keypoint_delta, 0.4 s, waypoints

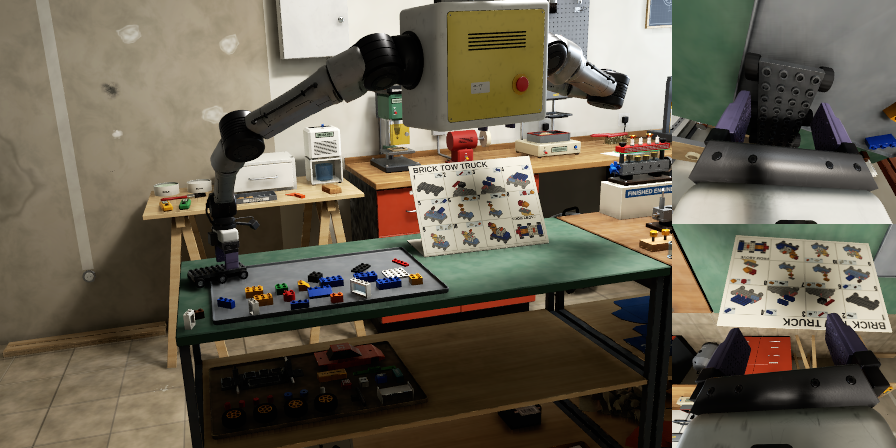R 493 231 1949, 0 100 0, -92 0 -40, 94. L -356 560 1735, -3 100 0, 47 1 -88, 75. Camera 1436, -1 26 97, 100 6 0

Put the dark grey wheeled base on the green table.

R500500500500500499500500500 L501515500499500499499500499
